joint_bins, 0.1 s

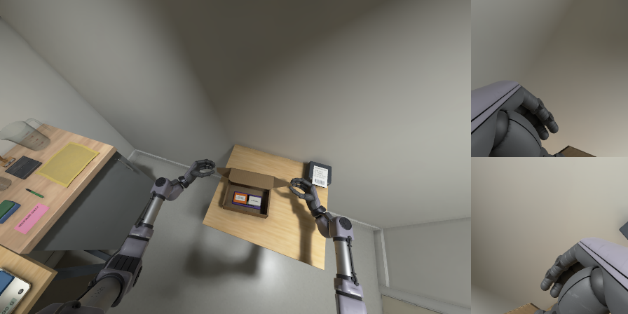R joints 1 20 84 115 -40 -7, 531 -195 178, 27 96 0, 96 -27 0, 24, tips 15 27 124, 22 66 125, 5 66 125, -13 67 122, -32 67 109. L joints 3 20 82 116 -42 -8, 535 197 178, 25 -97 0, -97 -25 0, 25, tips 15 -27 124, 22 -67 126, 5 -67 125, -13 -67 122, -32 -68 109. Torso joints 579. Base. Head 12 60. Camera 225 14 875, 49 10 -87, 21 -98 0

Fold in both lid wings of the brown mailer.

127 123 131 121 129 131 56 128 126 129 128 128 128 128 128 128 128 128 128 128 128 128 127 123 131 121 130 131 45 128 124 126 128 130 126 128 129 127 129 132 128 129 133 128 128 128 128 128 128 128
